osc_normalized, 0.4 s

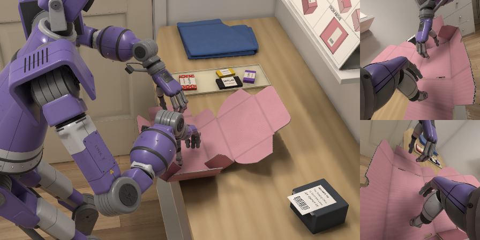R 424 -30 785, 11 -7 -99, 51 86 0, 73, tips 15 3 124, 21 90 125, 4 91 126, -13 91 122. L 412 161 811, 10 -11 -99, -56 81 -15, 39, tips 15 -19 125, 21 -73 125, 4 -73 125, -12 -73 122. Base. Camera 143 -1427 2023, 15 78 -61, 98 -18 0

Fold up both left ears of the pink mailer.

[0.001, 0.001, -0.159, 0.000, 0.000, 0.000, -0.51, 0.000, 0.000, 0.000, 0.000, 0.000, 0.000, 0.000, 0.000, 0.000, 0.000, 0.000, 0.000, 0.234, 0.322, -0.012, -0.164, 0.301, 0.091, 0.25, -0.006, 0.027, 0.002, 0.002, -0.015, 0.000, 0.000, -0.011, 0.000, 0.000, 0.000, 0.000, 0.000, 0.000, 0.000]
